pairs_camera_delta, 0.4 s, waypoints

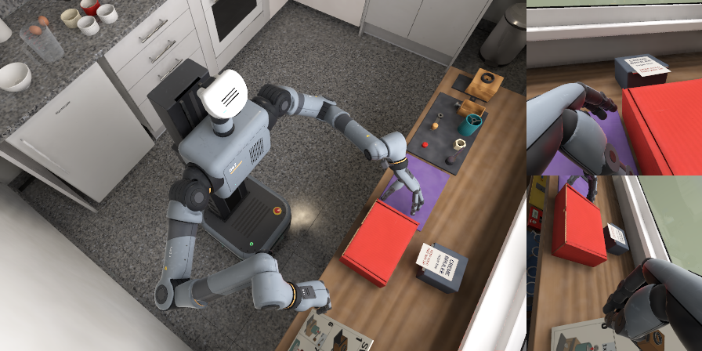R 141 353 903, 17 64 75, 96 -28 3, 0, tips 16 41 122, 24 52 125, 6 51 124, -13 52 121. L 486 102 1156, -19 83 52, -86 -40 32, 92, tips 16 7 123, 29 -101 125, 6 -101 125, -17 -101 121. Base. Camera 1175, -6 -43 -90

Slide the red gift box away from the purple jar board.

R: position x=-1 y=+1 z=+1 rotation rx=+0.0 ry=-0.1 rz=+0.1 thumb thumb_x=+0 thumb_y=+1 thumb_z=-1 index index_x=+0 index_y=-2 index_z=+0 middle middle_x=+0 middle_y=-1 middle_z=+0 ring ring_x=+0 ring_y=+0 ring_z=+0 | L: position x=-2 y=+4 z=-1 grip=+1 thumb thumb_x=+0 thumb_y=+0 thumb_z=+0 index index_x=+0 index_y=+0 index_z=+0 middle middle_x=+0 middle_y=+0 middle_z=+0 ring ring_x=+0 ring_y=+0 ring_z=+0 | base forward=+0 left=+0 turn_left=+0.0
